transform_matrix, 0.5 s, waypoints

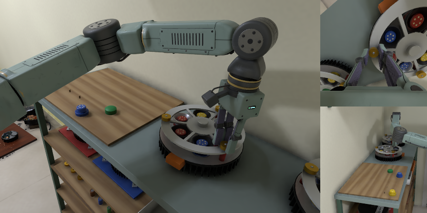R 648 -333 100, 0 0 -100, 51 86 0, 25. Base. Camera 208 -468 433, 68 53 -50, 64 -76 7
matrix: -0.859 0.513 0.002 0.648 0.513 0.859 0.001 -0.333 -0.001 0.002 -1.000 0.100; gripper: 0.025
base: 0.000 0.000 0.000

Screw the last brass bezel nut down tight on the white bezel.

matrix: -0.770 0.638 -0.002 0.649 0.638 0.770 -0.001 -0.333 0.001 -0.002 -1.000 0.100; gripper: 0.040
